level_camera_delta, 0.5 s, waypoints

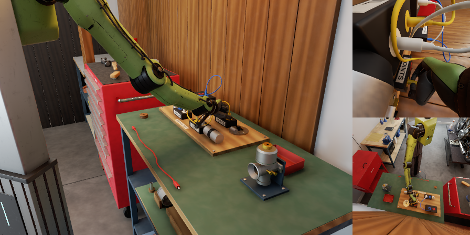R 231 463 1118, 84 52 14, -11 -8 99, 0, tips 14 38 105, 18 59 109, 6 45 62, -10 43 56. Base. Camera 518, -1 38 93, 100 3 0

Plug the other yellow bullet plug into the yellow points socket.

R501501499498501501500t505499500i501498497m500498507r500498507 B500500500
